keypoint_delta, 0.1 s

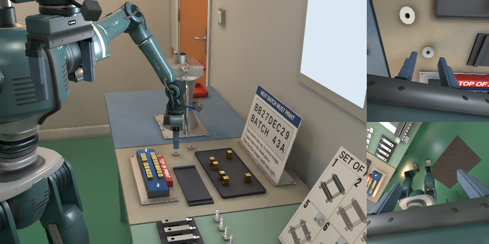R -202 228 736, 0 100 0, -46 0 -89, 110. L -24 696 1500, 0 100 0, 5 0 -100, 42. Base. Camera 749, 0 38 93, 100 0 0

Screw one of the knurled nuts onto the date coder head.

R500500500 L501512500499500501499500501 B500500500
